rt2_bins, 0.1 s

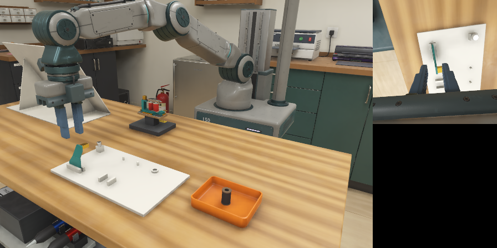R 742 -118 112, 0 0 -100, -100 4 0, 25. Base. Camera 1090 413 353, -79 -50 -36, -54 84 1

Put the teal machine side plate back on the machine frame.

0 128 128 128 128 129 130 198 128 128 128
